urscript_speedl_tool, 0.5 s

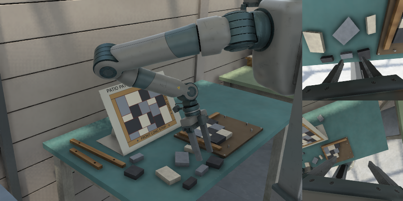R 495 269 1553, 0 100 0, 94 0 35, 128. L 218 677 1109, 29 92 -24, 62 1 78, 73. Base. Camera 1628, 0 38 93, 100 -1 0

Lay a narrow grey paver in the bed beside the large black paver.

speedl(in_tool([0.000, -0.001, 0.000, 0.00, 0.00, 0.00]), a=5) # right
rq_move(0) # right
speedl(in_tool([0.004, -0.026, 0.018, -0.01, -0.02, 0.00]), a=5) # left
rq_move(110) # left
set_base([0.000, 0.000, 0.000])
